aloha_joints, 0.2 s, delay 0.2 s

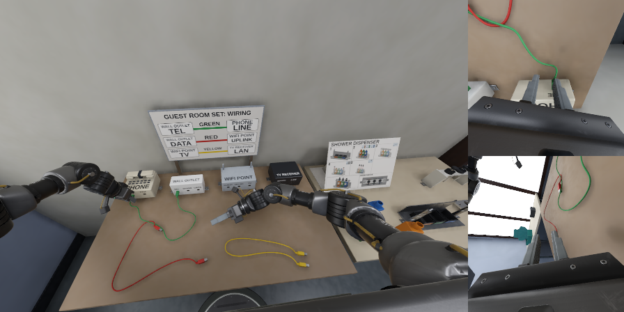R joints 45 23 -81 80 -34 30 -88, 415 43 968, -24 93 -27, 48 -12 -87, 23. L joints 67 49 -92 68 -54 -8 90, 585 463 925, 21 -3 -98, 27 96 3, 28. Torso joints 922. Base. Camera 131 -8 1622, 71 -7 -70, -10 -99 0
[1.173, 0.856, -1.613, 1.179, -0.940, -0.141, 1.569, 0.25, 0.790, 0.410, -1.416, 1.389, -0.599, 0.520, -1.532, 0.21, 0.922, 0.000, 0.000, 0.000]

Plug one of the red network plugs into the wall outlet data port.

[1.250, 0.857, -1.757, 1.377, -0.998, -0.050, 1.008, 0.25, 0.871, 0.419, -1.595, 1.401, -0.413, 0.570, -2.213, 0.21, 0.922, 0.000, 0.000, 0.000]
